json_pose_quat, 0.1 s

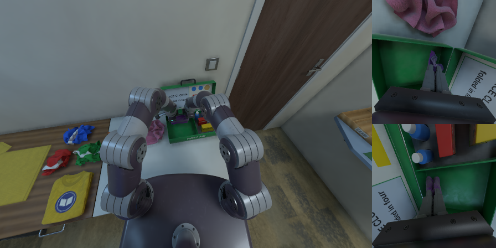R 598 -10 125, 34 11 -94, -92 -18 -35, 8. L 572 98 128, 37 3 -93, 91 19 36, 7. Base. Head 0 54. Camera 17 1 834, 58 0 -81, 0 -100 0
{"right": {"position": [0.598, -0.010, 0.125], "rotation": [0.151, -0.763, 0.621, -0.097], "gripper": 0.008}, "left": {"position": [0.572, 0.098, 0.128], "rotation": [0.135, 0.623, 0.759, 0.129], "gripper": 0.007}, "base": [0.000, 0.000, 0.000], "head": [0.001, 0.950]}

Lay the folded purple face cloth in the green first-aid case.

{"right": {"position": [0.586, -0.013, 0.127], "rotation": [0.149, -0.766, 0.618, -0.093], "gripper": 0.006}, "left": {"position": [0.560, 0.097, 0.130], "rotation": [0.131, 0.624, 0.760, 0.126], "gripper": 0.005}, "head": [-0.001, 0.949]}
